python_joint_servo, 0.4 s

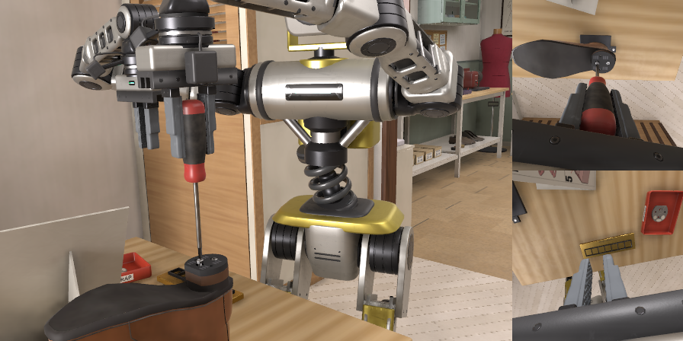R joints 115 64 -88 124 -67 103 -99, 330 -240 333, 0 0 -100, -32 -95 0, 16. L joints 114 -8 -104 34 -63 100 101, 543 -11 369, 0 0 -100, -86 50 0, 29. Torso joints 430. Base. Camera 1068 325 470, -88 -42 -21, -42 91 -4
right.servo_j([2.002, 1.110, -1.541, 2.159, -1.174, 1.802, -1.723])
right.gripper.move(0.016)
left.servo_j([1.986, -0.136, -1.814, 0.592, -1.093, 1.747, 1.764])
left.gripper.move(0.029)
torso.move(0.430)
base.move(0.000, 0.000, 0.000)

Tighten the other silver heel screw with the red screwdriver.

right.servo_j([2.002, 1.109, -1.541, 2.158, -1.175, 1.802, -1.723])
left.servo_j([1.970, -0.129, -1.798, 0.607, -1.112, 1.741, 1.632])
left.gripper.move(0.000)
